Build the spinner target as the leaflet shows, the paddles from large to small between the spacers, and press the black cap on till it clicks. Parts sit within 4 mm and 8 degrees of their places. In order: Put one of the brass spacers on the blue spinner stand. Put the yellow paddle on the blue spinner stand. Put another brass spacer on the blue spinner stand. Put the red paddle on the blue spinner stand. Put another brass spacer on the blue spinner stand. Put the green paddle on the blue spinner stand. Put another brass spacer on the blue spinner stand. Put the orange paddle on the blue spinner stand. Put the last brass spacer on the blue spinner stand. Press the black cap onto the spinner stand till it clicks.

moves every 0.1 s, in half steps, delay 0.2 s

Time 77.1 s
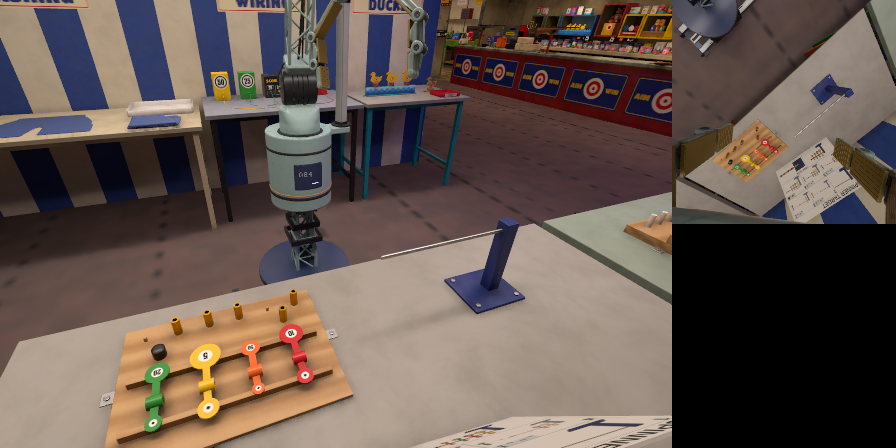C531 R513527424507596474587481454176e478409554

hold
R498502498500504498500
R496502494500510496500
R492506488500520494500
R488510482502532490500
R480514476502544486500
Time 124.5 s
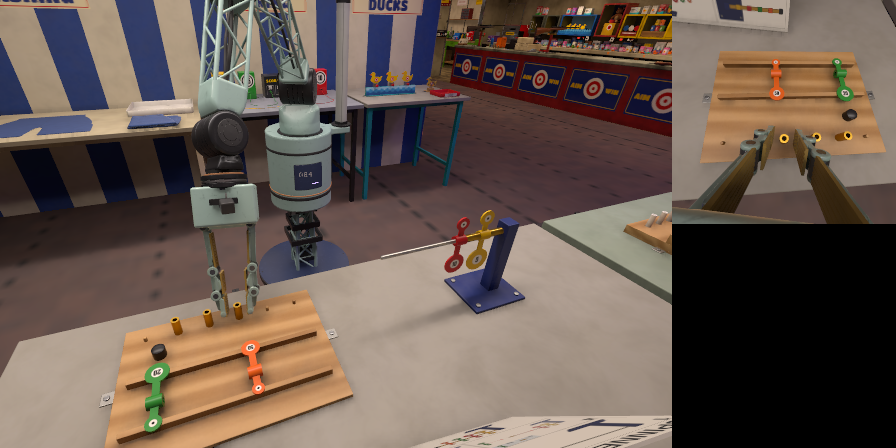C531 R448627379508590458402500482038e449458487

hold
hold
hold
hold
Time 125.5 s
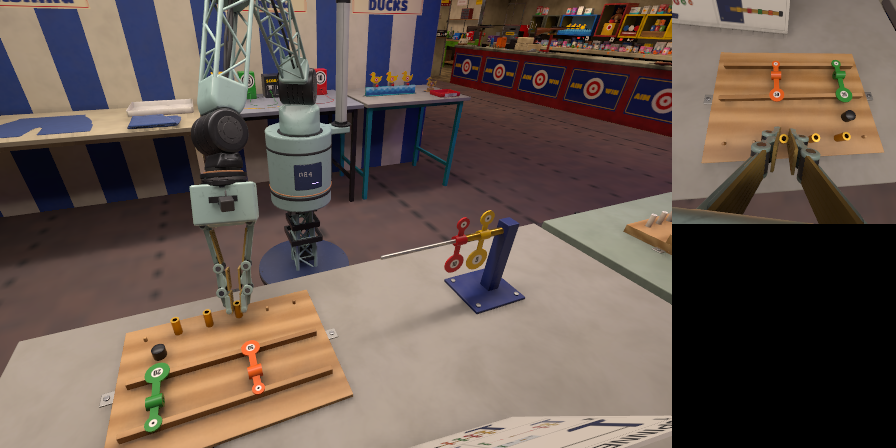C531 R448625379508590457402500482014e449457488

R550460490516498456500
R566468486520498444500
R574470486522498436500
R576470484520498430500
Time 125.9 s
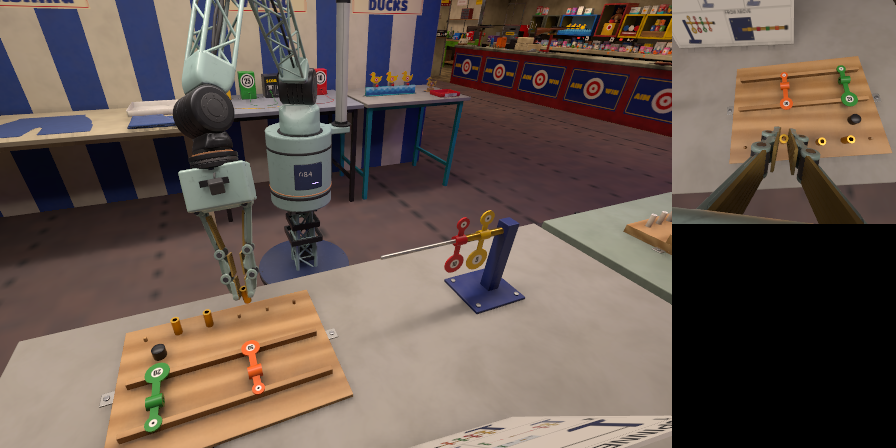C531 R455615378522591464403517484014e446454490

R574470484520498428500
R572470484518498426500
R574472486520498426500
R574472486520500426500
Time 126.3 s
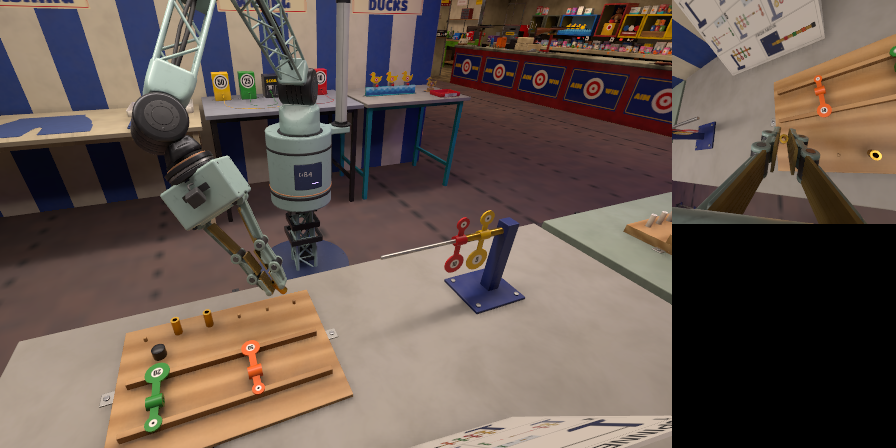C531 R470608375558579479419558491014e438466482

R574472486520500428500
R572472486520502428500
R572472488520502430500
R570478496516502440500
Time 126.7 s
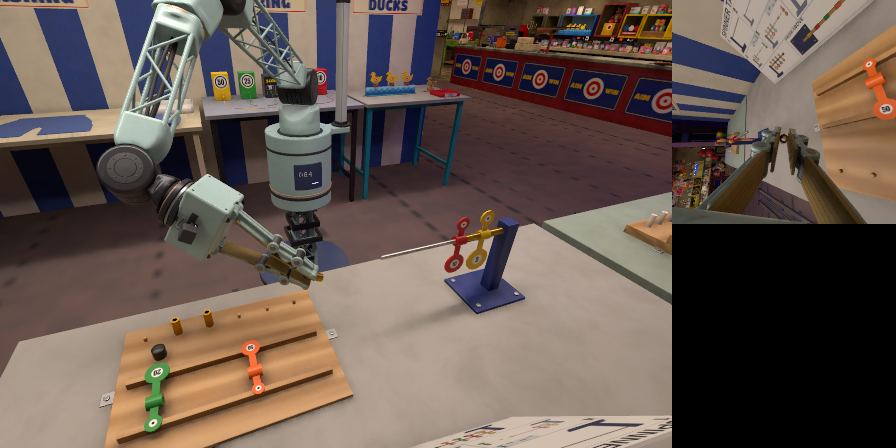C531 R486602372587547489453588503014e431487471

R566486502510502456500
R554492508506502474500
R536498510
R520500508
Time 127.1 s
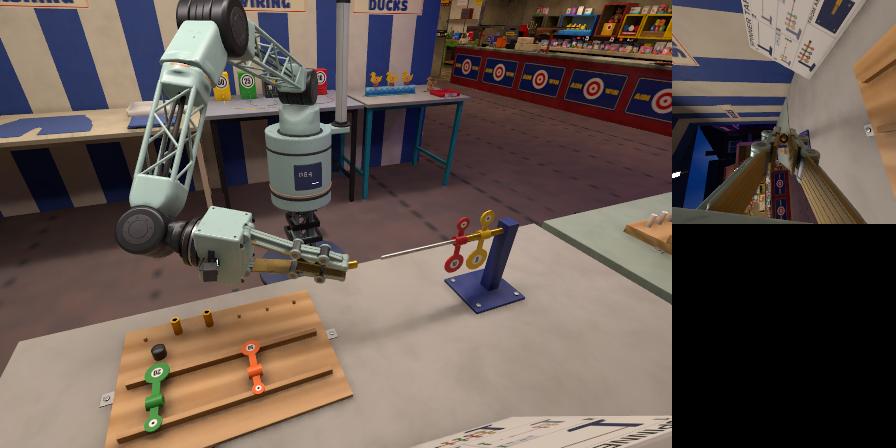C531 R501597371599512492489598515014e433506463

hold
R502500500500498500500
hold
hold
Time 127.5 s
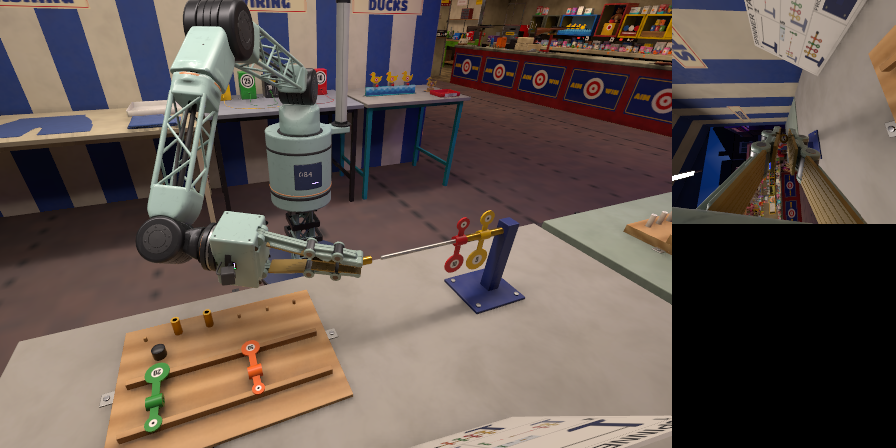C531 R506597373599508492494598517014e436507462

R506500502
R512500504
R520500506
R524500508
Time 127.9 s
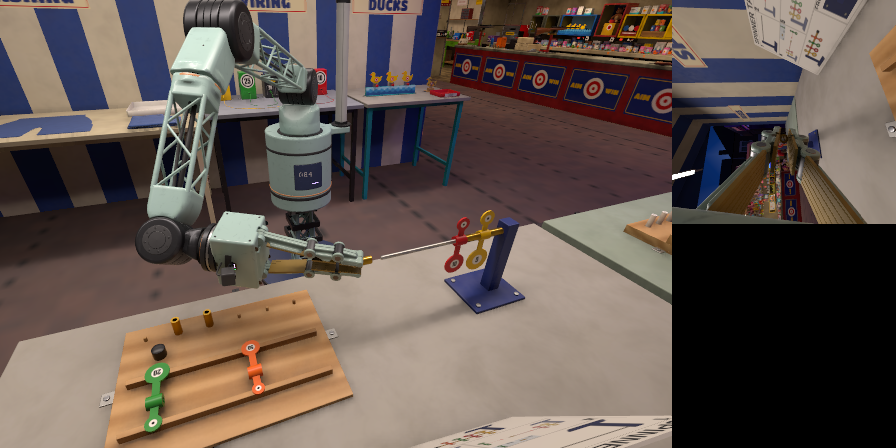C531 R506597373599508492494598516014e436507462

R532502510
R536500514
R544500516
R548500518
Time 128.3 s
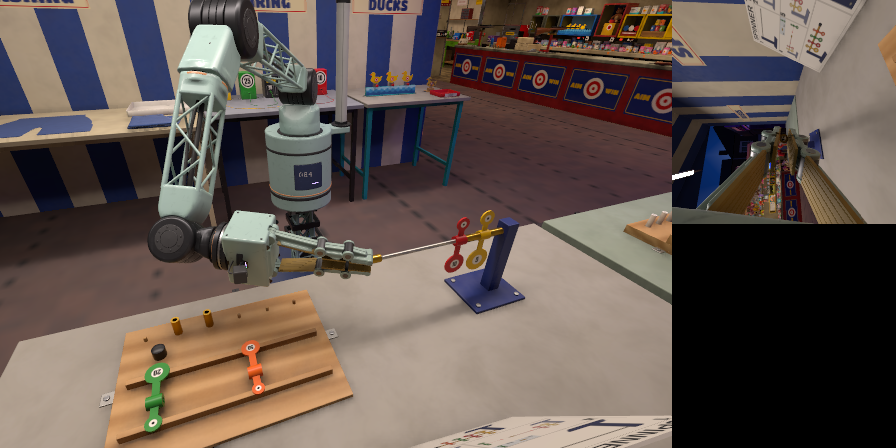C531 R511597374599507492494598517014e439505462

R540500516
R526500512
R512500506
R504500502
